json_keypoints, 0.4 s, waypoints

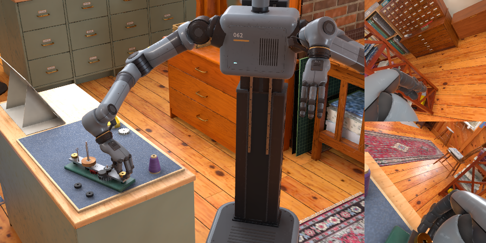R 499 -428 71, 0 0 -100, 38 93 0, 21, tips 18 28 123, 25 65 124, 6 66 124, -13 42 57. L 564 218 443, 0 1 -100, -100 1 0, 96, tips 17 13 122, 29 -106 123, 6 -107 125, -18 -107 121. Base. Camera 1977 253 1094, -85 -26 -45, -27 96 -3
{"right": {"points": [500.0, -428.1, 190.8, 491.7, -447.1, 70.8, 507.2, -409.1, 70.8], "thumb": [18.3, 27.9, 123.2], "index": [25.1, 64.8, 124.3], "middle": [5.6, 65.9, 124.0], "ring": [-13.5, 42.1, 56.6]}, "left": {"points": [564.3, 217.2, 562.6, 506.1, 218.8, 442.7, 622.1, 217.9, 442.6], "thumb": [16.9, 12.7, 121.9], "index": [29.1, -106.0, 123.5], "middle": [5.6, -106.9, 124.6], "ring": [-18.0, -107.0, 121.0]}, "base": [0.0, 0.0, 0.000]}

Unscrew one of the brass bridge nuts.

{"right": {"points": [501.9, -428.0, 190.1, 481.6, -436.1, 70.2, 520.8, -419.0, 70.0], "thumb": [18.4, 28.7, 122.7], "index": [25.1, 66.7, 124.3], "middle": [5.6, 67.8, 123.9], "ring": [-13.3, 41.3, 57.1]}, "left": {"points": [564.9, 217.0, 562.4, 506.6, 218.6, 442.6, 622.6, 217.7, 442.3]}}
